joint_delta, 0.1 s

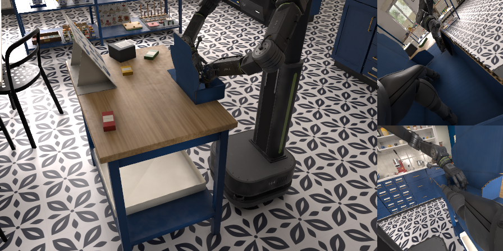R joints 7 52 -52 95 122 -55 -43, 254 -130 817, -65 52 -55, 60 80 5, 25, tips 47 87 63, 26 122 77, 3 127 88, -15 122 82, -34 103 73. L joints 55 38 -103 101 60 -26 -12, 376 32 792, 3 -3 -100, -15 99 -3, 81, tips 12 11 103, 18 -89 104, 4 -90 105, -11 -90 102, -24 -88 86. Torso joints 801. Base. Camera 1031 1338 1651, -33 -74 -59, -91 41 0

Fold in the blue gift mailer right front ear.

R440528552515545572470498t500500500i500499502m500500500r500500500l500500499 L497495497489501499499492t502494502i500500500m498507502r500500500l500500500 B500500500
